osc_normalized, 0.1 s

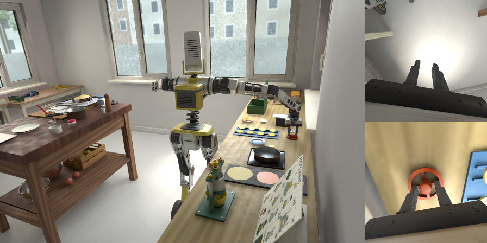R 287 -665 26, 0 0 -100, -16 99 0, 39. L 450 220 127, 0 0 -100, 52 86 0, 28. Base. Camera -1579 -641 807, 85 40 -35, 40 -91 -6

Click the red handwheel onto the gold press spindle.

[0.000, 0.000, 0.000, 0.000, 0.000, 0.000, 0.29, 0.000, 0.000, 0.000, 0.000, 0.000, 0.000, 0.49, 0.000, 0.000, 0.000]
